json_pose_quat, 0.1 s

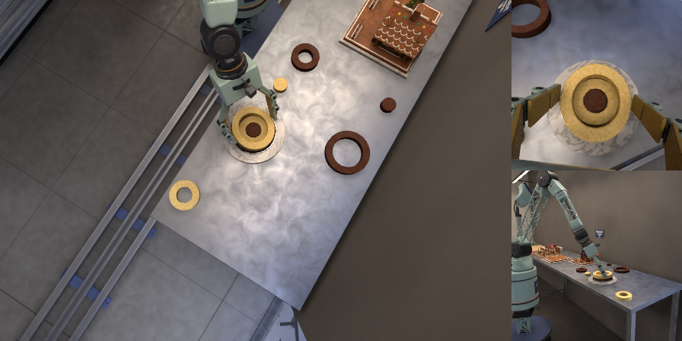R 700 -359 75, 47 -1 -89, 0 -100 0, 140. Base. Camera 974 -522 1110, -14 9 -99, 52 86 1
{"arm": {"position": [0.700, -0.359, 0.075], "rotation": [0.003, 0.971, -0.001, 0.240], "gripper": 0.140}, "base": [0.000, 0.000, 0.000]}

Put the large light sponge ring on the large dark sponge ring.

{"arm": {"position": [0.700, -0.359, 0.077], "gripper": 0.164}}
